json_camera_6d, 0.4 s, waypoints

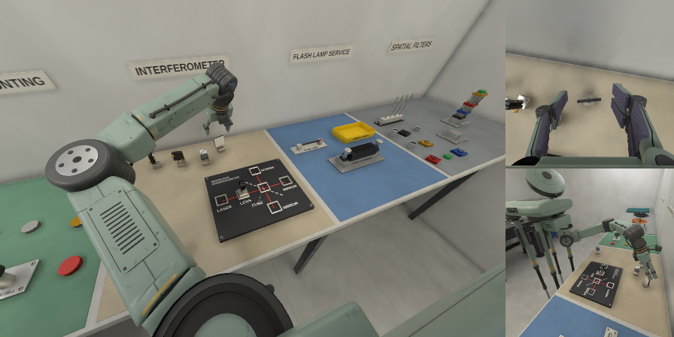R -147 -167 699, -24 32 91, 86 -37 36, 74. Base. Camera 493, 0 -71 -70
{"arm": {"position": [-0.147, -0.167, 0.699], "rotation": [-0.451, -0.872, 0.191, 0.859, -0.367, 0.356], "gripper": 0.074}, "base": [0.000, 0.000, 0.000]}

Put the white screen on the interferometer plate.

{"arm": {"position": [-0.148, -0.163, 0.703], "rotation": [-0.473, -0.863, 0.177, 0.843, -0.386, 0.374], "gripper": 0.074}, "base": [0.000, 0.000, 0.000]}
